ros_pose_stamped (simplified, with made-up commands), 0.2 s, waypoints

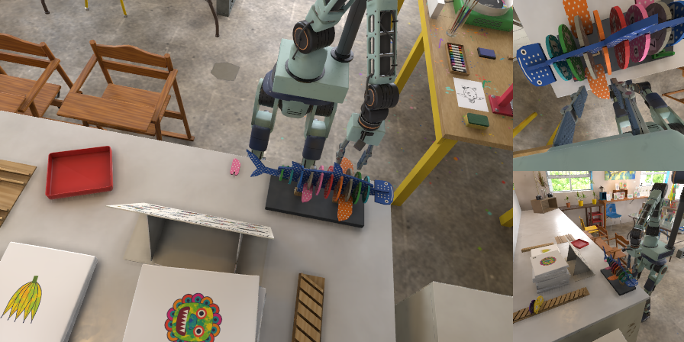R 394 183 150, 5 1 -100, -2 -100 -1, 56. Base. Camera 1120 -94 1100, -55 -1 -83, -15 98 9
pose: {position: {x: 0.3940, y: 0.1826, z: 0.1504}, orientation: {x: -1.000, y: 0.010, z: -0.023, w: 0.004}}
gripper: {position: 0.0561}
base: {forward: 0.0000, left: 0.0000, turn_left: 0.000}

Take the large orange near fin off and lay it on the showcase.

pose: {position: {x: 0.3940, y: 0.1826, z: 0.1324}, orientation: {x: -1.000, y: 0.009, z: -0.025, w: -0.001}}
base: {forward: 0.0001, left: 0.0005, turn_left: 0.000}
